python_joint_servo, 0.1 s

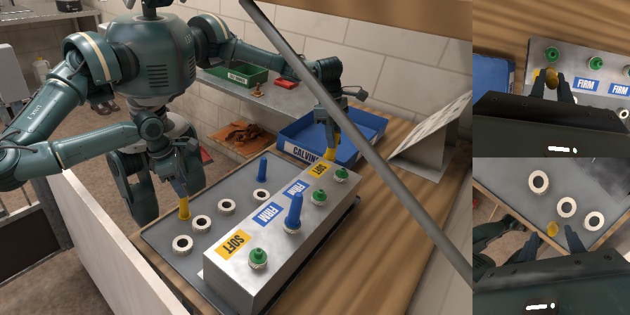R joints 52 61 -68 140 -119 78 25, 325 -157 124, 21 25 -95, 77 -64 0, 50. L joints 71 37 -57 90 -120 95 41, 580 209 226, 34 -2 -94, -4 -100 0, 22. Torso joints 472. Base. Camera 844 -551 690, -52 62 -58, 75 67 5
right.servo_j([0.905, 1.066, -1.195, 2.450, -2.077, 1.367, 0.438])
right.gripper.move(0.050)
left.servo_j([1.238, 0.645, -0.999, 1.570, -2.090, 1.661, 0.710])
left.gripper.move(0.022)
torso.move(0.472)
base.move(0.000, 0.000, 0.000)

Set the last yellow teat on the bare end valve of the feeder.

right.servo_j([0.895, 1.082, -1.198, 2.458, -2.075, 1.354, 0.422])
left.servo_j([1.237, 0.645, -0.999, 1.570, -2.093, 1.659, 0.710])
left.gripper.move(0.021)
